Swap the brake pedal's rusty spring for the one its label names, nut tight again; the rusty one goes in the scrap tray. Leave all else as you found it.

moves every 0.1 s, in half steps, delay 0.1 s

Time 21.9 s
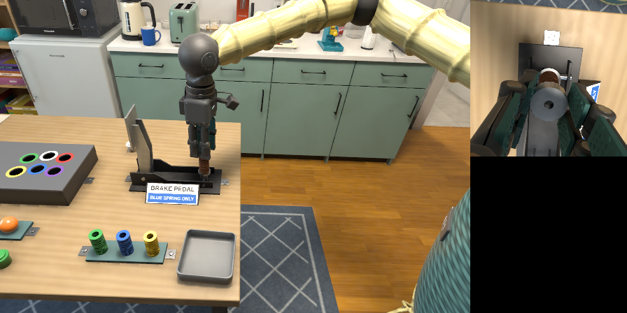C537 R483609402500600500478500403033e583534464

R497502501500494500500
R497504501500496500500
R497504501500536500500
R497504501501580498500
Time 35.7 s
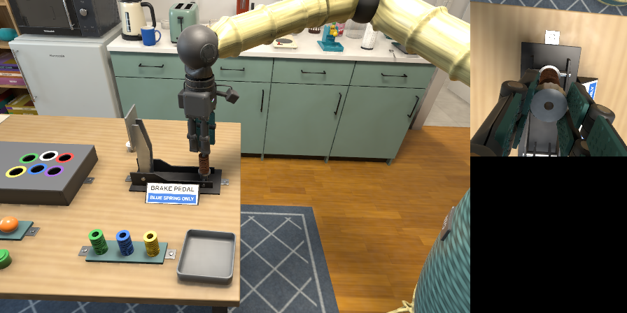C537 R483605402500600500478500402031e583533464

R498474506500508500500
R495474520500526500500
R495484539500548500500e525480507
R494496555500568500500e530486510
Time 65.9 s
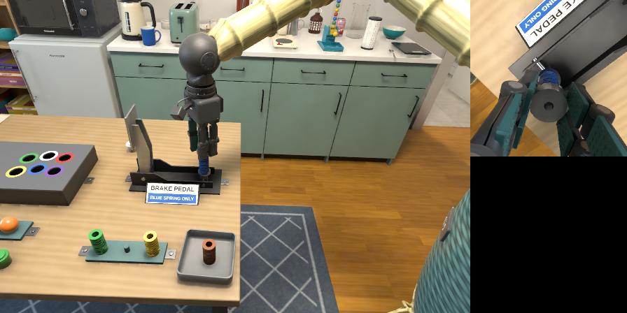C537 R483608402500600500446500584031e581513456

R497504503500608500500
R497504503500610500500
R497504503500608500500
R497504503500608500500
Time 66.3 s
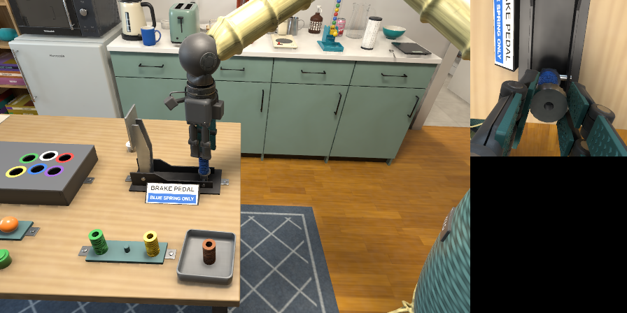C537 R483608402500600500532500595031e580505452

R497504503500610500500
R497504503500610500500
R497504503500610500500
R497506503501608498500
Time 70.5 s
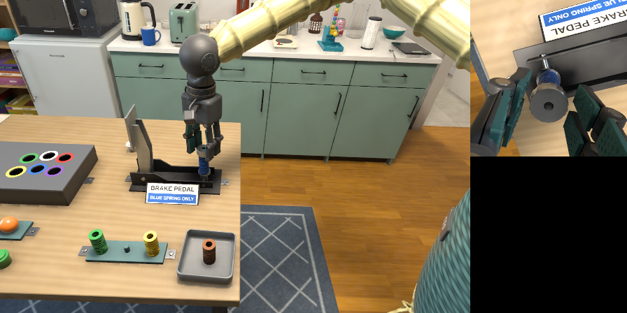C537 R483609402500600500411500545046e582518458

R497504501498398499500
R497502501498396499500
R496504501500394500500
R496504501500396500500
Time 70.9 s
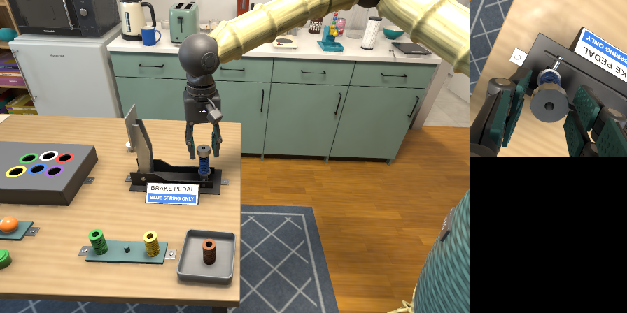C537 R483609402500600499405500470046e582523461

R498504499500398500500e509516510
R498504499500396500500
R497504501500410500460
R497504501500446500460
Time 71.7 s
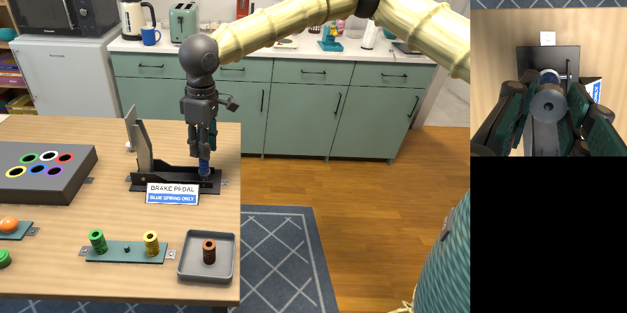C537 R483609402500600500461500408031e582529462

R497504501500604500500
R497504501500604500500e508470494
R497504501501604498500
R497504501500604500500
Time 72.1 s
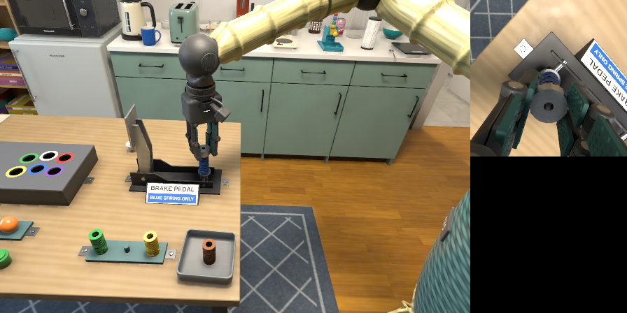C537 R483609402500600500412500452031e582524461

R496504501500604500500
R496504501501604498500
R496504501500604500500
R496504501500604500500e508464490
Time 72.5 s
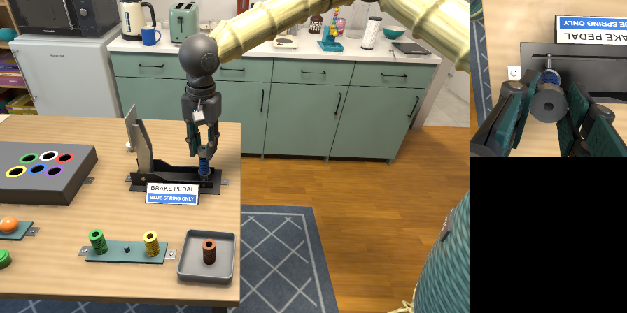C537 R483609402500600500404500528031e581519459

R496504501500604500500
R496504501500604500500
R496504501500604500500
R496504501500606500500
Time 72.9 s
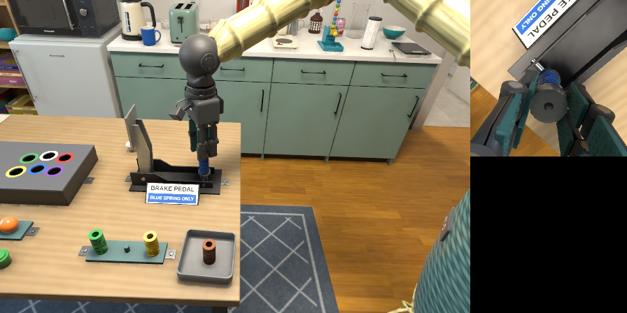C537 R483609402500600500451500587031e581513456

R496504501500608500500
R496504501500608500500
R496504501500608500500
R496504501500610500500
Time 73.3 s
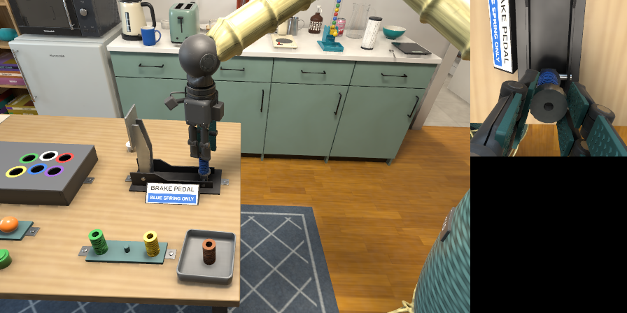C537 R483609402500600500537500593031e580505451

R496504501500610500500
R496504501500608500500
R496504501500608500500
R496504501500610500500
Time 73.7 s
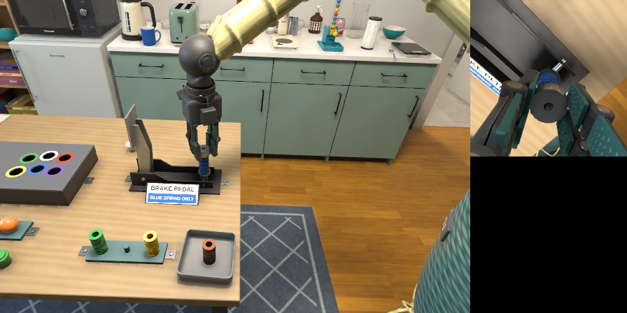C537 R483609402500600500589500545031e578497445

R496504501500610500500
R496504501500610500500
R496504501501610498500
R497504501500580500500
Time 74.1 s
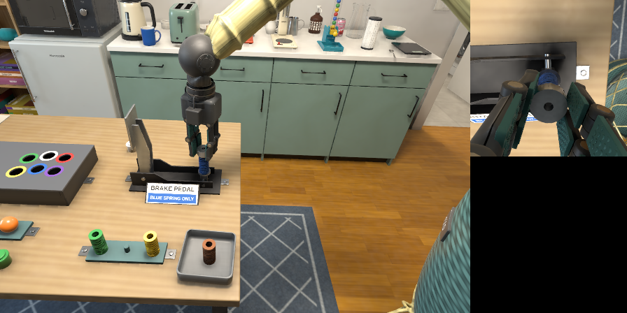C537 R483609402500600500590500457031e575487436

R497504501500536500500
hold
hold
R496504501501506498515
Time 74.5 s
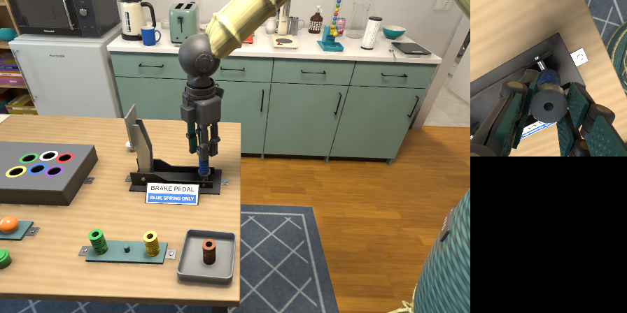C537 R483609402500600500569500427031e574483431

R496504501501504498500
R497504501500462500500
R499504502500416500500
R499504504500396500500
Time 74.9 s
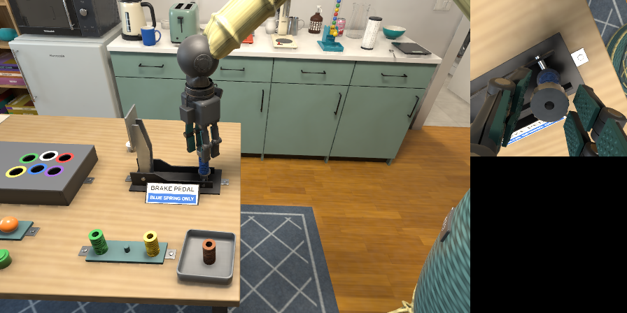C537 R483609401500600500575500434046e574484432

R497504501500392500500
R496502499500392500500
R496502499498390499500
R497504503498390499500
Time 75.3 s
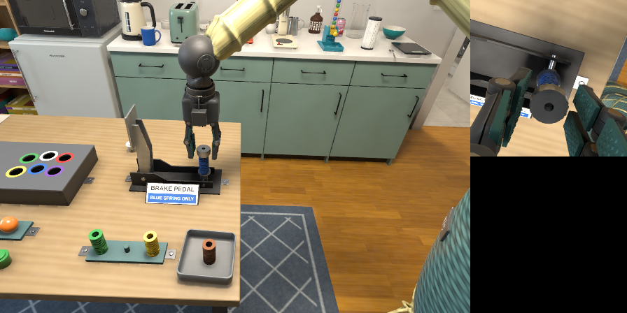C537 R483609402500600501600500507046e577493442

R497506503500390500500
R498504499500392500500
R498502499500392500500
R497504501500392500500
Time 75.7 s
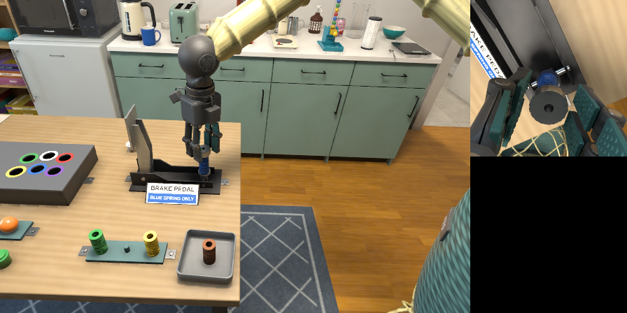C537 R483609402500600500563500578046e579503450

R497506501498392499500
R497504501498392499500
R497504501500394500500
R497504501500396500500
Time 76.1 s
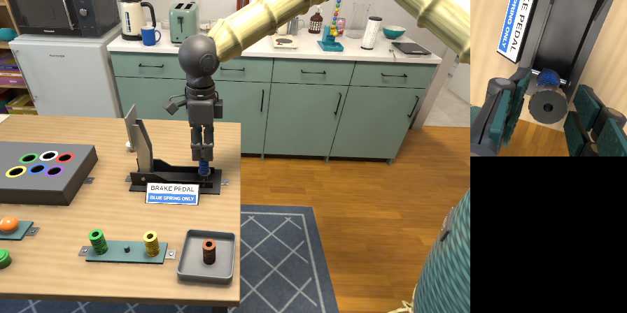C537 R483609402500600500487500599046e580511455

R498504499500396500500
R497502501500398500500
R497504501500396500500
R496504501500396500500
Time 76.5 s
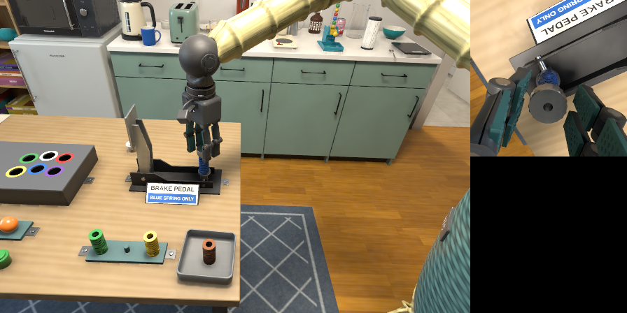C537 R483609402499600500427500569046e581517458

R497504501501396498500
R497502501501398498500e513518513
R498504499500398500500
R498506499498396499500
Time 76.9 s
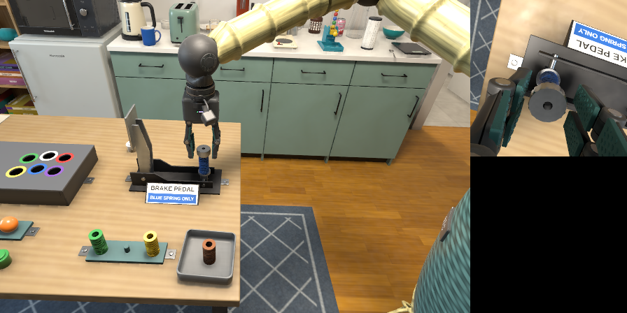C537 R483609402500600500401500489046e582523460

R497504501498396499500
R497504501500396500500
R497502501500396500500
R497502501500412500460
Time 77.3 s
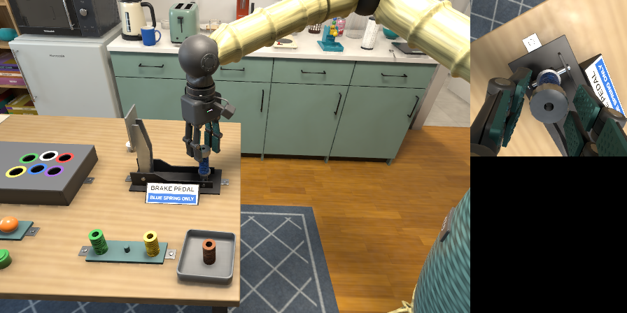C537 R483609402500600499430500429046e582528462

R497504501500446500460
R498504499500492500460
R497504501500548500490
R497504501500588500490
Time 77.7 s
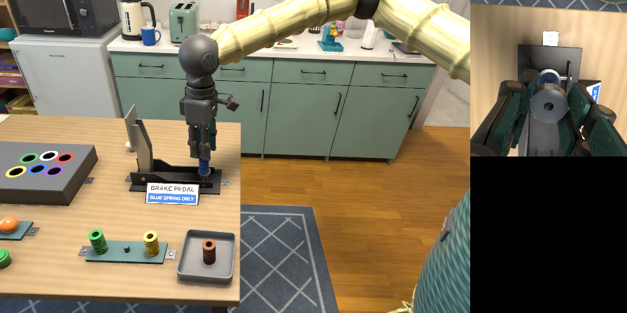C537 R483609402500600500473500404033e583530463

R497504501501602498490e506472496
R497504501501604498500
R497504501500604500500
R497504501500604500500
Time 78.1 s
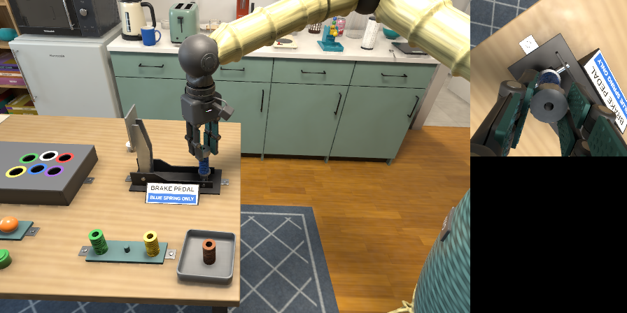C537 R483609402500600500417500444033e582526462

R496504501501604498500
R496504501500604500500
R496504501500604500500e507468492
R496504501501604498500
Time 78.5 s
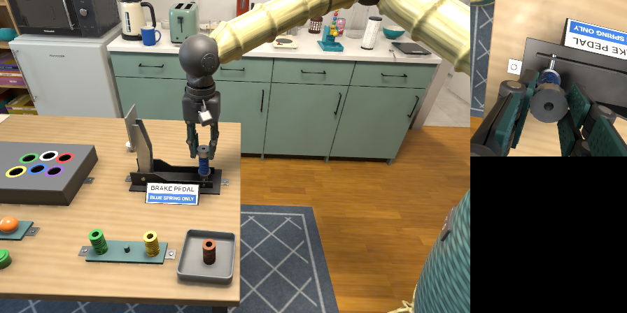C537 R483609402500600500402500519033e582521460

R496504501500604500500
R496504501500604500500
R496504501500604500500
R496504501500604500500
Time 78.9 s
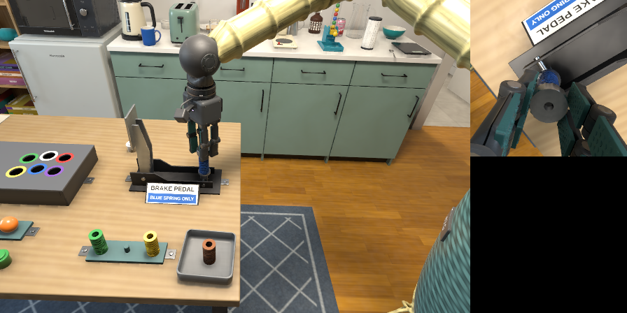C537 R483609402500600500443500582033e581515457

R496504501500604500500
R496504501500604500500
R496504501501606498500
R496504501501608498500
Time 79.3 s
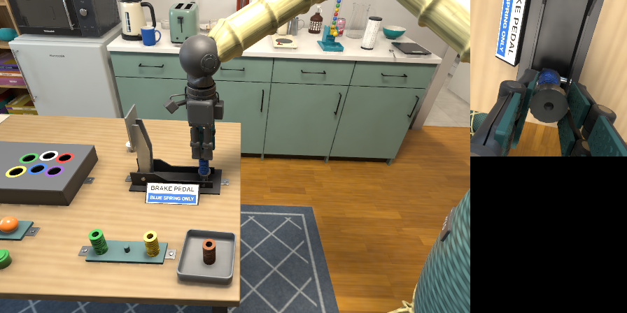C537 R483609402499600500517500599033e580508453

R496504501500608500500e504452476
R496504501500610500500
R496504501500610500500
R496504501502608501500
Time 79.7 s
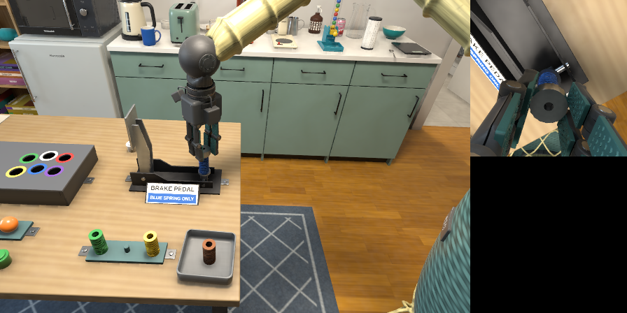C537 R483609402500600500577500564033e578501448

R496504501502608501500
R496504501500610500500
R496504501500608500500
R497504501501608498500
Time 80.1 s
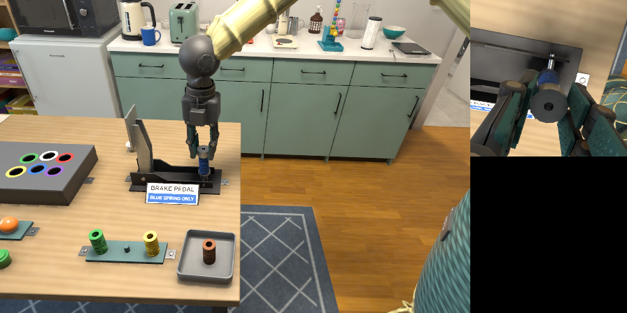C537 R483609402500600500597500478033e576491440

R497504501501586498500
R497504501503542499500
hold
hold
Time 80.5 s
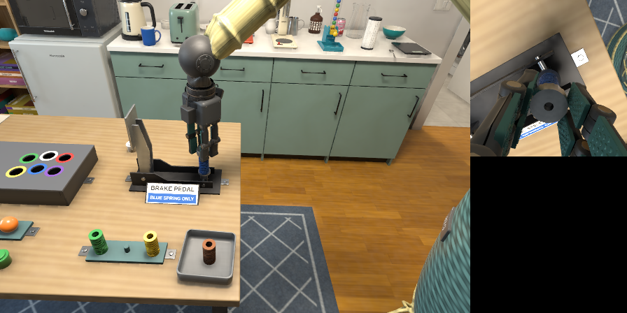C537 R483609402500600500569500427033e574484432

R497504501500506500513
R497504501500502500500
R497504501500462500500
R497504501500416500500
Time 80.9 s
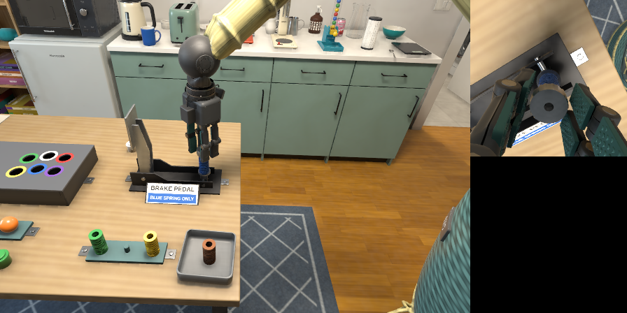C537 R483609402500600500567500426046e574484432

R497504503500394500500
R497504501500392500500
R496504499500392500500
R498504499500390500500
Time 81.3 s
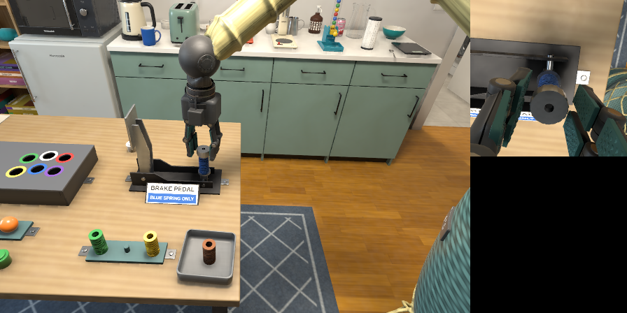C537 R483609402500600500599500487046e576492441

R497504501501390498500
R497504503501392498500
R496504501498392499500
R498504499498392499500
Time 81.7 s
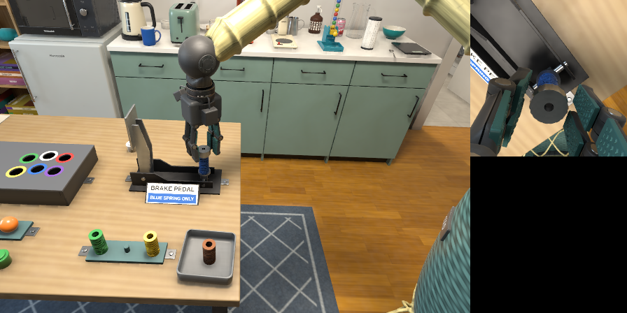C537 R483609402500600501578500563046e578502449

R497504501500394500500
R497504501500396500500
R497504501500396500500
R497504501500396500500
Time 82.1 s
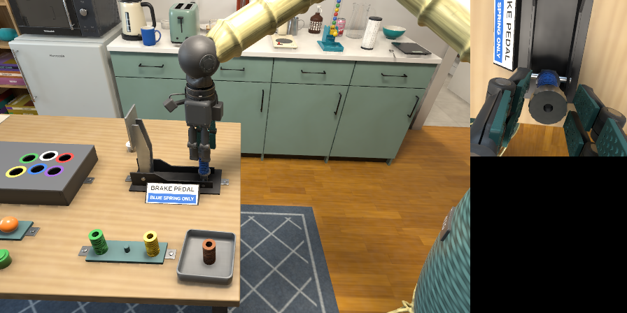C537 R483610402500600500509500600046e580510454

R497504501498396499500
R497504501498396499500
R498504499500396500500
R498504499500396500500
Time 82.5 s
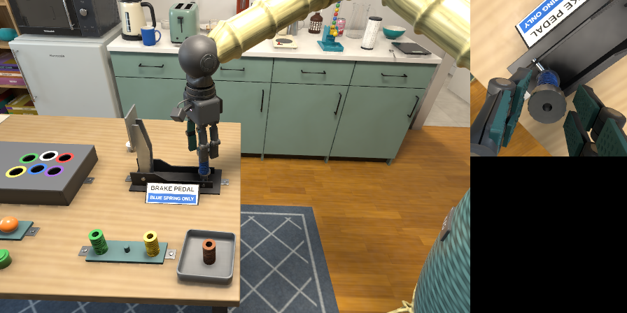C537 R483609402500600500436500577046e581516458

R497502501500396500500
R497504501500396500500e513518513
R497504501500396500500
R497504501501398498500
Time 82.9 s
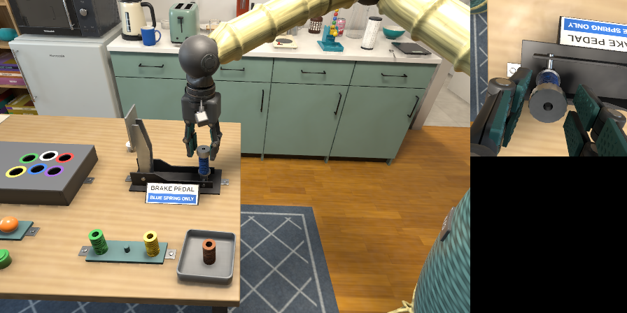C537 R483609402500600500402500519046e582522460

R497502501501398498500
R498504499500396500500
R498504499500396500500
R497504501500396500500
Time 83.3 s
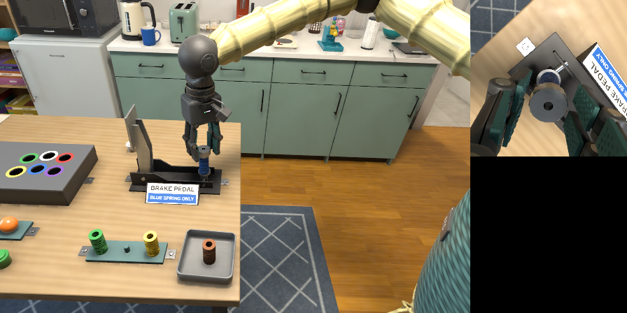C537 R483609402500600500422500438046e582527462

R496504501500408500460e513514511
R497504501500440500460
R497504501500486500460
R497502501500544500490
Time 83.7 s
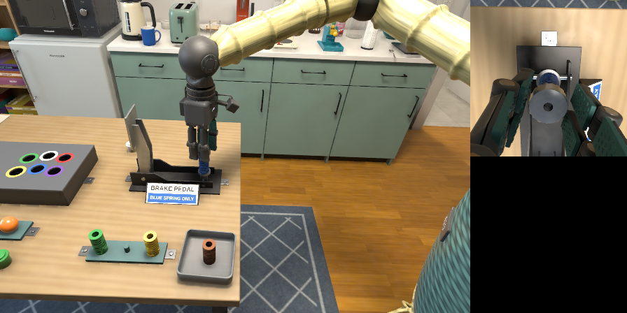C537 R483610402500600500474500403033e582531463

R497502501500586500490
R497502501500602500490
R497502501500604500500
R496502501500604500500
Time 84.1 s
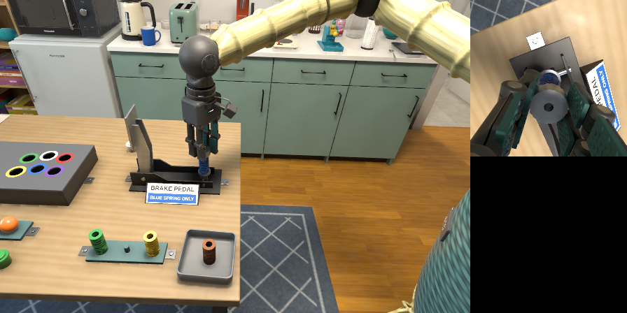C537 R483610402500600500431500428032e582528462

R496502501500604500500
R496504501500604500500
R496504501500604500500e508470494
R496504501500604500500
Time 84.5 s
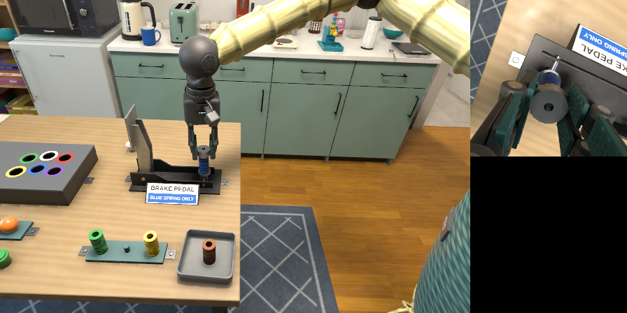C537 R483610402500600500400500497032e582523460

R496504501500604500500
R496504501500604500500
R496504501500604500500
R496504501500604500500
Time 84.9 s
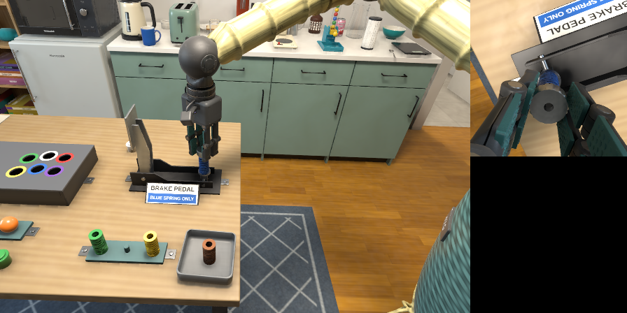C537 R483610402500600500427500568032e581518458

R496504501500604500500
R496504501500604500500
R496504501500604500500
R496504501500604500500
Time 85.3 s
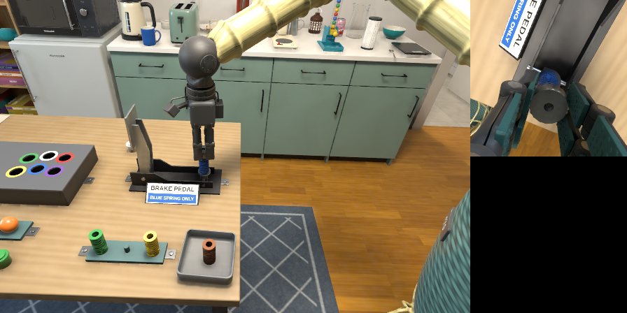C537 R483610402500600500486500599032e580511455

R496504501500606500500e505454479
R496504501500608500500
R496504501500610500500
R496504501500610500500
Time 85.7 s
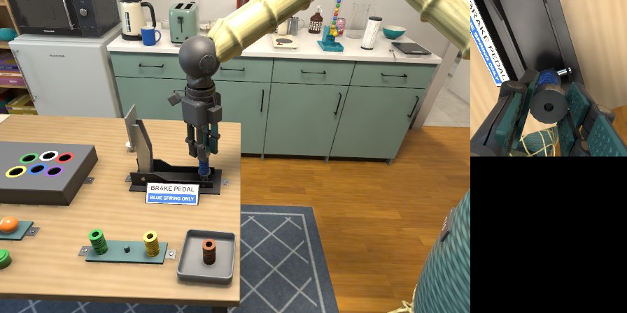C537 R483610402500600500568500573032e579504450

R496504501502608501500
R496504501503608499500
R496504501501610498500
R496504501500610500500
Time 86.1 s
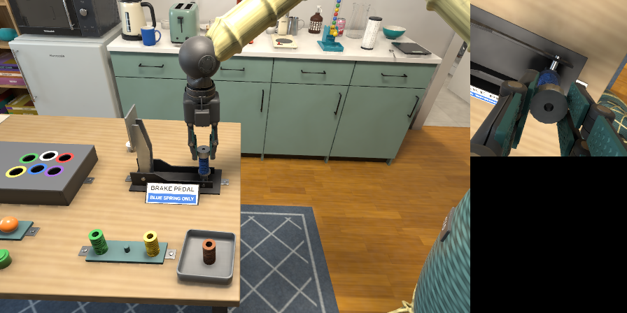C537 R483610402500600500600500501032e577495443

R496504501500610500500
R497504501501590498500
R496504501501546498500
hold
